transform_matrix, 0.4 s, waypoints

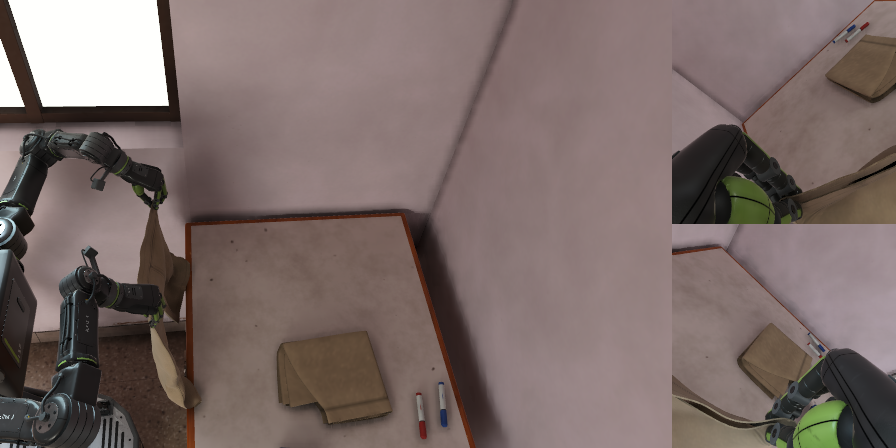R 402 -7 394, 9 1 -100, 98 15 9, 0, tips 16 39 125, 22 51 126, 8 51 126, -12 47 122, -28 49 110. L 406 335 396, 10 -1 -99, -98 15 -10, 0, tips 15 -39 125, 22 -51 126, 5 -49 126, -13 -47 122, -28 -49 109. Base. Camera 560 -776 1673, 20 61 -77, 98 -17 13
right matrix: -0.148 0.985 0.093 0.402 0.989 0.148 0.011 -0.007 -0.003 0.094 -0.996 0.394; gripper: 0.000; thumb: 0.016 0.039 0.125; index: 0.022 0.051 0.126; middle: 0.008 0.051 0.126; ring: -0.012 0.047 0.122; little: -0.028 0.049 0.110
left matrix: -0.150 -0.984 0.100 0.406 -0.989 0.149 -0.015 0.335 0.000 -0.102 -0.995 0.396; gripper: 0.000; thumb: 0.015 -0.039 0.125; index: 0.022 -0.051 0.126; middle: 0.005 -0.049 0.126; ring: -0.013 -0.047 0.122; little: -0.028 -0.049 0.109
base: 0.000 0.000 0.000

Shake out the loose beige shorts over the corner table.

right matrix: -0.148 0.985 0.092 0.401 0.989 0.148 0.010 -0.007 -0.004 0.092 -0.996 0.327; thumb: 0.021 0.079 0.102; index: 0.019 0.027 0.114; middle: 0.005 0.037 0.119
left matrix: -0.151 -0.983 0.102 0.405 -0.989 0.150 -0.017 0.335 0.001 -0.103 -0.995 0.329; thumb: 0.021 -0.079 0.103; index: 0.019 -0.026 0.114; middle: 0.005 -0.038 0.120; ring: -0.013 -0.048 0.122; little: -0.028 -0.050 0.109
